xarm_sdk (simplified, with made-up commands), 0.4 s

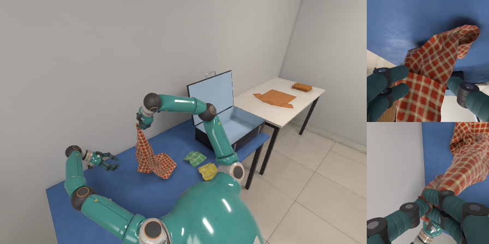R 489 18 501, 62 0 -78, -78 -1 -62, 0, tips 0 -6 145, 12 2 146, -12 4 147. L 614 171 220, -25 -72 -64, 94 -35 3, 44, tips 0 31 145, 12 -30 146, -12 -30 146. Base. Camera -222 329 1011, 64 -53 -56, -65 -76 -1
right.set_servo_cartesian([489.0, 18.4, 500.7, -141.5, -0.4, -89.8])
right.set_gripper_position(0)
right.move_thumb(0.0, -6.3, 144.5)
right.move_index(11.5, 2.0, 146.4)
right.move_middle(-11.5, 4.0, 147.2)
left.set_servo_cartesian([613.9, 171.2, 220.5, 177.7, 49.8, 67.8])
left.set_gripper_position(296)
left.move_thumb(0.0, 31.4, 145.1)
left.move_index(11.5, -29.7, 146.4)
left.move_middle(-11.5, -29.5, 146.3)
base.move(0.0, 0.0, 0.0)

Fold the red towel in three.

right.set_servo_cartesian([442.5, 38.9, 502.6, -140.3, -0.9, -89.9])
right.move_thumb(0.0, 24.1, 123.8)
right.move_index(11.5, -23.9, 130.6)
right.move_middle(-11.5, -23.2, 130.6)
left.set_servo_cartesian([618.7, 160.4, 227.6, 179.2, 45.4, 61.9])
left.set_gripper_position(297)
left.move_thumb(0.0, 31.5, 145.1)
left.move_index(11.5, -30.4, 146.3)
left.move_middle(-11.5, -29.6, 146.3)
base.move(-0.2, 0.0, 0.0)
